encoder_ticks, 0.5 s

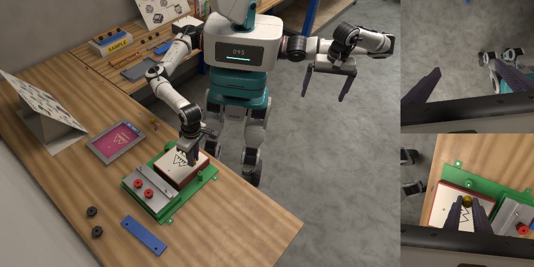R joints 87 13 -74 60 -100 102 153, 576 -100 124, -1 -1 -100, 95 -31 0, 23. L joints 157 78 -117 123 123 -115 49, 279 349 289, 0 0 -100, 0 -100 0, 128. Torso joints 376. Base. Camera 1199 97 1026, -64 -17 -75, -23 97 -2
3034,2200,1203,2732,906,3207,3793,23,3830,2934,719,3444,3450,742,2606,128,376,0,0,2048

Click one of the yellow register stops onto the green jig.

3014,2139,1187,2660,883,3163,3805,0,3830,2935,718,3444,3450,742,2605,128,376,0,0,2048
